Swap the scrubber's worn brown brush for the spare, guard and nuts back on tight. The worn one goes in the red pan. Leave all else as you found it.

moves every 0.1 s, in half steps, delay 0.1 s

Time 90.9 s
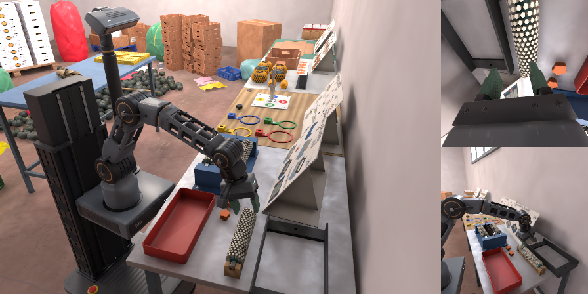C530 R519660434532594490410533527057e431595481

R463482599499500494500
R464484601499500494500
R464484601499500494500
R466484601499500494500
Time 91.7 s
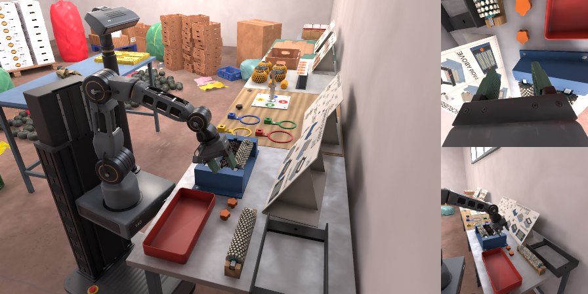C530 R503653478543589487415545526060e401586500

R470500602499498496500
R470502602499500496500
R470506604499500496500
R470508604499500496500
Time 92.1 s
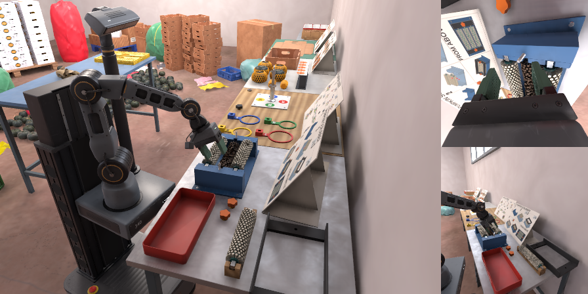C530 R496652500547587486417549525060e391586499

R472506604499500496500
R472506604499500496500
R473508597499500496500
R484518583499500496500
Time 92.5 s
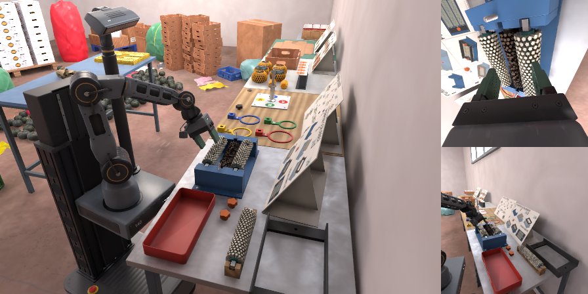C530 R489654523550585485418553524060e390586496

R498528562499500496500
R511532534
R517530511
R512520500
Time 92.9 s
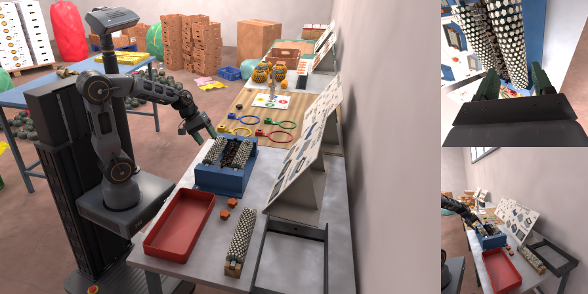C530 R488659537553584484420555524060e397586498

hold
hold
hold
hold
R510514498
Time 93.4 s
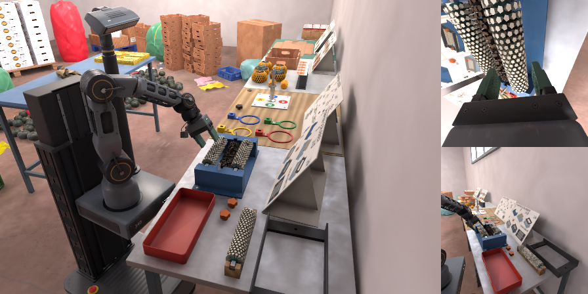C530 R489662537553584485420555524060e399586500

R520530498
R526538497
R524534495
R519530494
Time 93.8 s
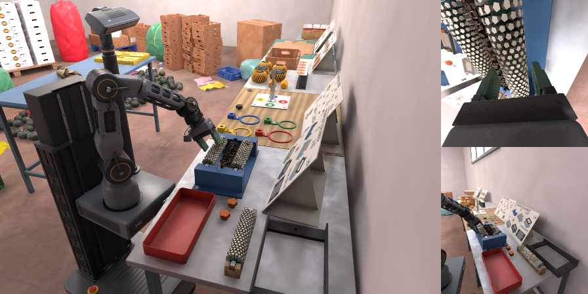C530 R493667536552584484420555524060e403586503

R513524495
R507512496
hold
hold
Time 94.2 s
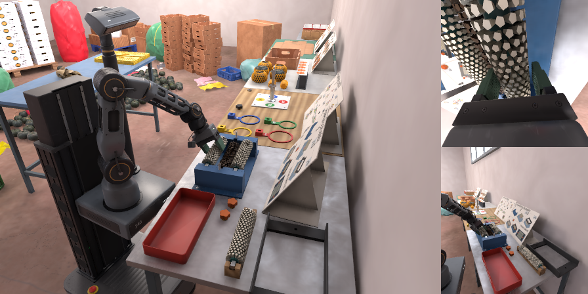C530 R496672535552584485420555524060e408586505

R498500500500500500460
R500500500500500500460
R500500500500500500460
hold
R500500500500500500460
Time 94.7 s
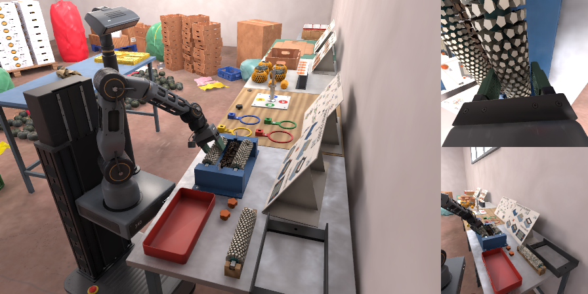C530 R496672535552584485420555524053e408586505

R500500500500500500490
R500500500500500500490
R500500500500500500490
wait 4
R500482500
R500462500
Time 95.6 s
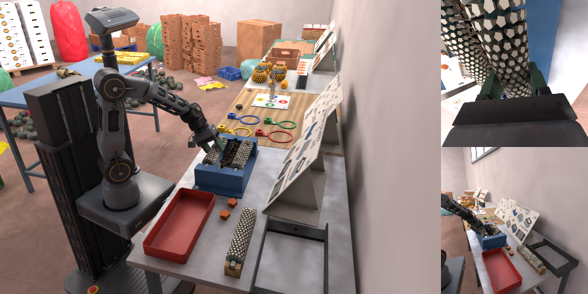C530 R496672535552584484420555524050e408586505

R498442500
R500432498
R502430491
R506438480
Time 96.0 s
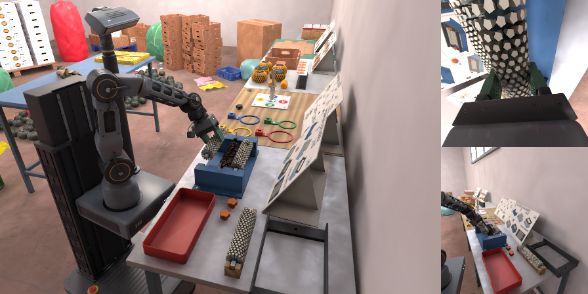C530 R496659535553584485420555524050e403586502

R511460453
R515482425500500502500
R519496406
R522500399500500502500
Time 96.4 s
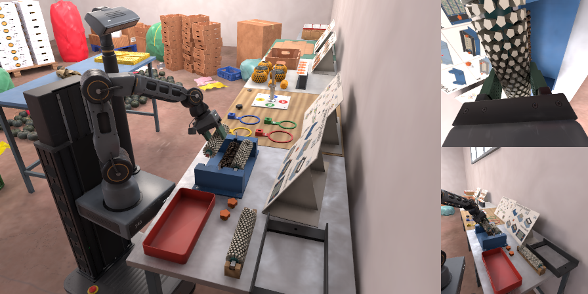C530 R499652523552584485419554524050e398586499

R523504395
R523504393
R523502393498502502500
R523502395
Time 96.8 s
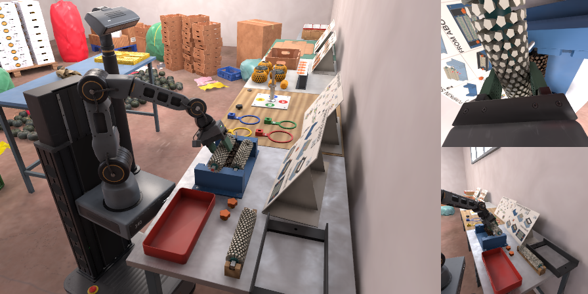C530 R504653500551585486419553524050e397586500

R525504395500500502500
R523502393
R525502393498500502500
R525502395
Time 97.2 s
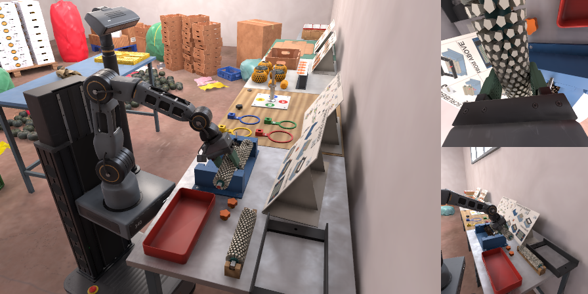C530 R509653477549586486418551525050e403586499

R525504393500500502500
R523504393
R525502395
R527502394500502502500
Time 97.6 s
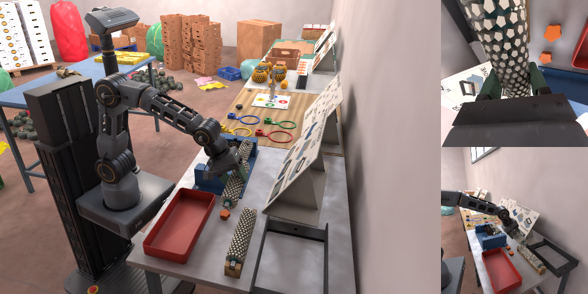C530 R514654453548587486417550525050e414587494

R529506394
R536512397498500502500
R545516403498500502500
R555522409501500504500
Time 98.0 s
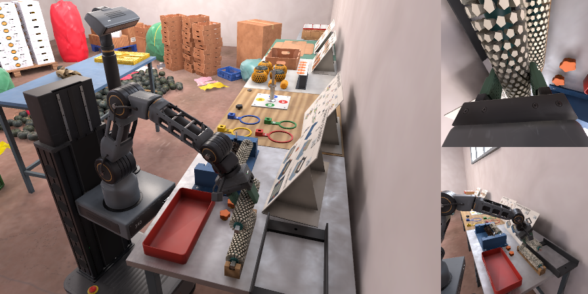C530 R521656431546588486416548525050e426592483

R568530423
R576536435501502504500
R583546446501502506500
R579554455501500506500
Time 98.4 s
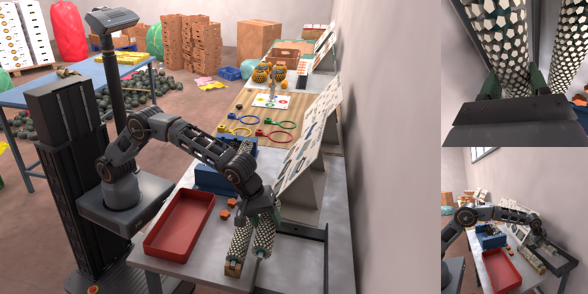C530 R536663414543589487414545526050e443606470

R561570471502500508500
R540580486502500508500
R522570496502500508500
R510552498
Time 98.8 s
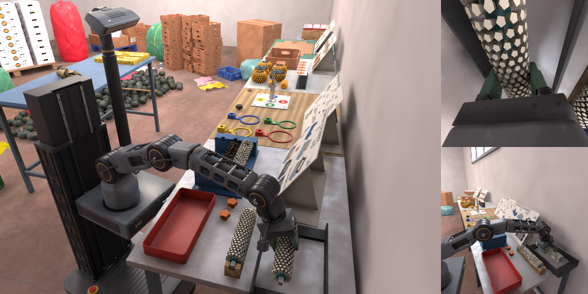C530 R547678409537592489412539526050e457627461

R504534499500500502500
R500522500
R500510500
hold
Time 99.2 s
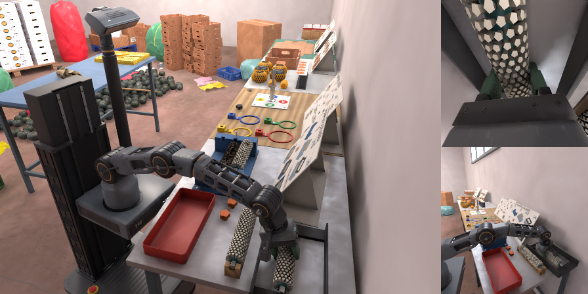C530 R548685408536593489411537526050e459633460

R500500502
hold
hold
R500500500
R500502500
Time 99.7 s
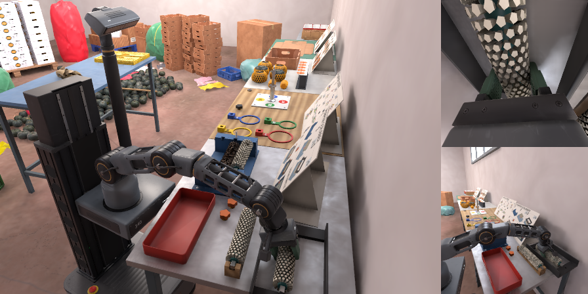C530 R548685409536593489411538526050e459633460

hold
hold
R500504500500500500511
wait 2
R500502500
hold
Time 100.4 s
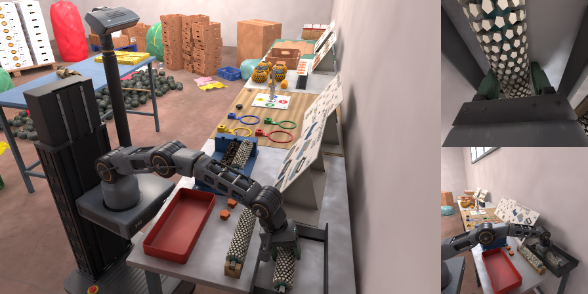C530 R548686409536593489411538526062e459633460

hold
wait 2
R494482501
R485464505
R472448512
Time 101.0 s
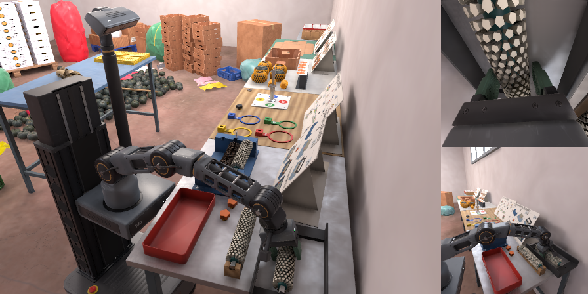C530 R548685409536593489411538526061e459632461

R463442520500500498500
R448440537499500496500
R434448555499500494500
R427454564499500494500
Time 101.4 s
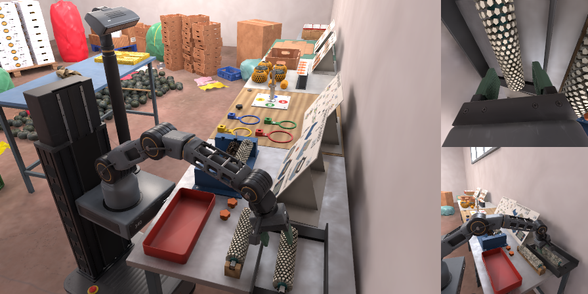C530 R540673413538592488412539526061e451616466

R430456566499500494500
R435458571498500492500
R439462578498500492500
R448468586499500494500
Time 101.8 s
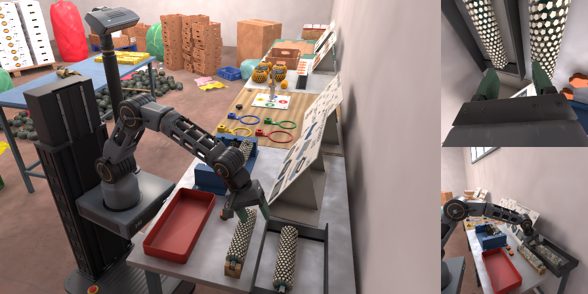C530 R525663428543589487415545526061e433597478

R455472591499500494500
R461474596498500492500
R463476599498500492500
R465478599499498494500
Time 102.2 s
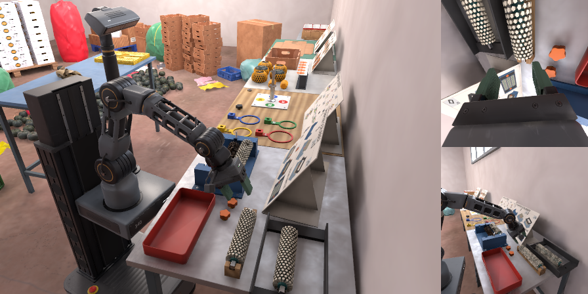C530 R514656447549586485418551525061e417588491

R469480596499498494500
R470482600498500492500
R470486602496500493500
R472490602498500492500
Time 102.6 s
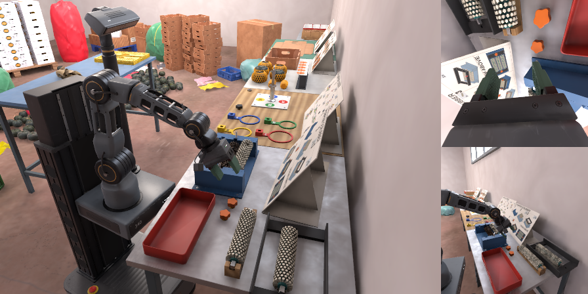C530 R507652469554583484421556524061e402586499

R476496603499500494500
R481504604499500494500
R483510604499500494500
R483514604499500494500
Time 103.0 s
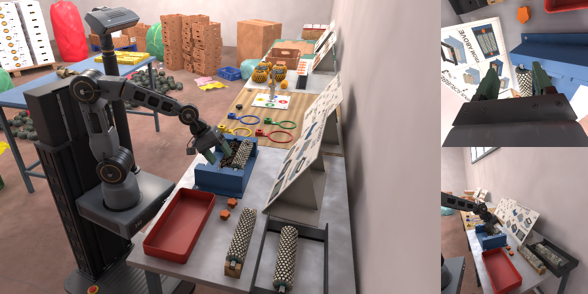C530 R501651491558580482424560523061e391586500

R485516605499500494500
R485518607499500494500
R487518605499498494500
R490520598499498496500
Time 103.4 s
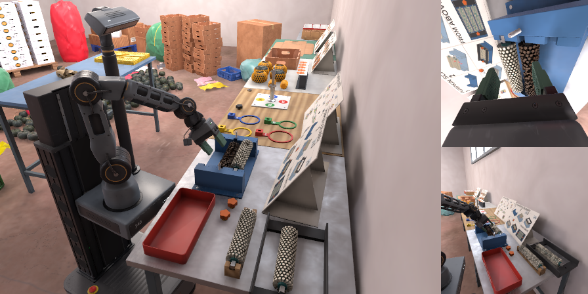C530 R497654514561577481427564522061e391586497

R496524591499500496500
R513536565499500496500
R530544535
R533540512
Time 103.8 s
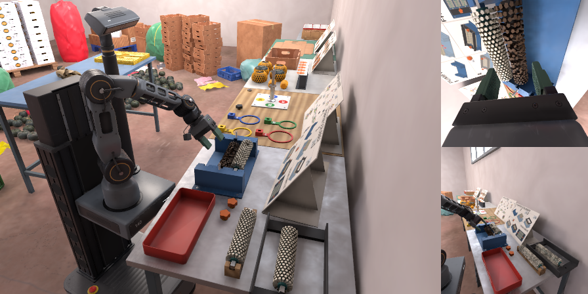C530 R496660532564574480429567521061e400586500

R527532501
R514516497
hold
hold
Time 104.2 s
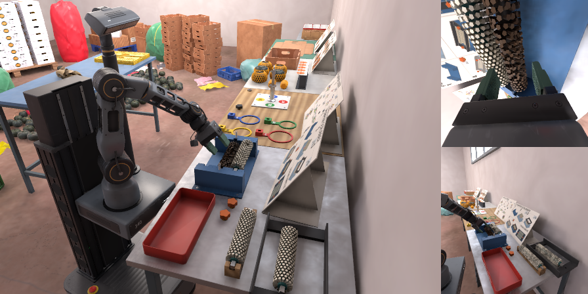C530 R501667533564575481428567521061e407586505

hold
hold
R512512498500500500497
R525526495
R531532494
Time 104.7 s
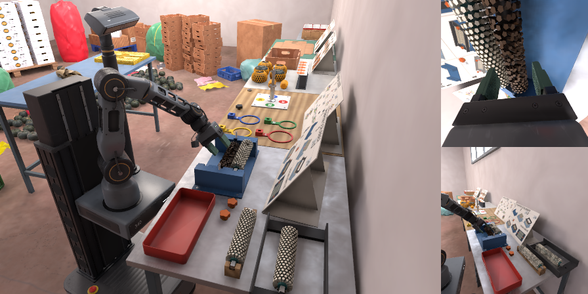C530 R503669533564575481429567521061e408586505

R527530492
R523526493
R518520496
R509512496
